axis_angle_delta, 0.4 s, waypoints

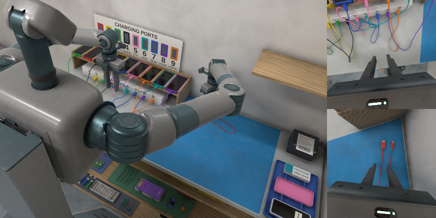R 762 -285 919, -1 0 -100, 92 -40 -1, 40. L 497 142 1048, 0 0 -100, -1 -100 0, 39. Base. Camera -280 -501 1839, 66 31 -68, 47 -88 6

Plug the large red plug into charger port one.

right position: 0.0 0.0 -1.2; rotation: 0.24 -0.93 -0.29 0.6
left position: 0.0 0.2 0.0; rotation: -0.50 0.86 0.13 0.3; gripper: 3.8
base: 0.0 0.0 0.0
